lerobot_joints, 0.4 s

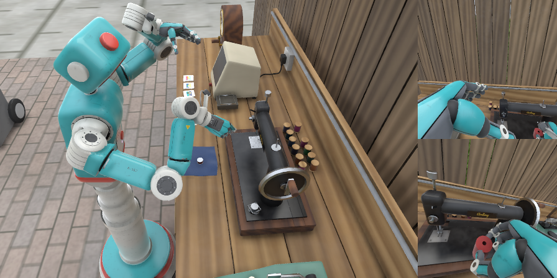R joints 67 18 -37 114 25 -109 92, 420 -46 221, 33 47 -82, 82 -57 0, 10, tips 11 16 72, 11 43 73, 4 29 44, -7 27 40, -14 27 36. L joints 108 40 -31 124 67 -112 111, 318 96 419, 51 -63 -58, -84 -52 -16, 63, tips 10 8 81, 14 -69 82, 3 -70 83, -8 -70 80, -19 -69 68. Torso joints 302. Camera 324 -684 820, 5 71 -71, 100 -7 -1
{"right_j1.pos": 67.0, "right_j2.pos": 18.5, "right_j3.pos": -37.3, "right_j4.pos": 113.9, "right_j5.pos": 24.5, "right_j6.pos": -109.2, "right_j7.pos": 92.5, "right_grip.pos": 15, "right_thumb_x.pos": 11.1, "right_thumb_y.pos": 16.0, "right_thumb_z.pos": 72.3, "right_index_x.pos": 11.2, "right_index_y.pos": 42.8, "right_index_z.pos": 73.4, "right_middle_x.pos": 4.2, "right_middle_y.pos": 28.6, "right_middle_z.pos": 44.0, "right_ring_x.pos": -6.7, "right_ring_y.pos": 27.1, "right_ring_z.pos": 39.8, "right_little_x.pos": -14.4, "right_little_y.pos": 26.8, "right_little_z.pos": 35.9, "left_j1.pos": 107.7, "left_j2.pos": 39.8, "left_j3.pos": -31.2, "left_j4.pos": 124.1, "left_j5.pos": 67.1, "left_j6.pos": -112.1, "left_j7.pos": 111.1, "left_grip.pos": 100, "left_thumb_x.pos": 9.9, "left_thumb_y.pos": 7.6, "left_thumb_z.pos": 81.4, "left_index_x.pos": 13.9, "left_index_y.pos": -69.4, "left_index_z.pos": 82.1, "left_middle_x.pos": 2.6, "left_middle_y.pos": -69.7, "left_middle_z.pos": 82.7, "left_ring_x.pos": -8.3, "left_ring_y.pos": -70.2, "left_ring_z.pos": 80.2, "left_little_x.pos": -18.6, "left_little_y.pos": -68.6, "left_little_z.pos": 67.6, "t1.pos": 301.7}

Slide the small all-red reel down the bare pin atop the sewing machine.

{"right_j1.pos": 77.1, "right_j2.pos": 22.6, "right_j3.pos": -30.6, "right_j4.pos": 100.3, "right_j5.pos": 26.0, "right_j6.pos": -109.7, "right_j7.pos": 86.4, "right_grip.pos": 0, "right_thumb_x.pos": 11.7, "right_thumb_y.pos": 20.0, "right_thumb_z.pos": 71.0, "right_index_x.pos": 11.7, "right_index_y.pos": 38.1, "right_index_z.pos": 71.7, "right_middle_x.pos": 4.1, "right_middle_y.pos": 28.6, "right_middle_z.pos": 44.7, "right_ring_x.pos": -6.7, "right_ring_y.pos": 27.2, "right_ring_z.pos": 39.8, "right_little_x.pos": -14.1, "right_little_y.pos": 26.9, "right_little_z.pos": 35.8, "left_j1.pos": 107.8, "left_j2.pos": 39.7, "left_j3.pos": -31.2, "left_j4.pos": 124.0, "left_j5.pos": 67.1, "left_j6.pos": -112.1, "left_j7.pos": 111.1, "left_grip.pos": 100, "left_thumb_x.pos": 9.9, "left_thumb_y.pos": 7.6, "left_thumb_z.pos": 81.4, "left_index_x.pos": 13.9, "left_index_y.pos": -69.4, "left_index_z.pos": 82.1, "left_middle_x.pos": 2.6, "left_middle_y.pos": -69.7, "left_middle_z.pos": 82.7, "left_ring_x.pos": -8.3, "left_ring_y.pos": -70.2, "left_ring_z.pos": 80.2, "left_little_x.pos": -18.6, "left_little_y.pos": -68.6, "left_little_z.pos": 67.6, "t1.pos": 301.7}
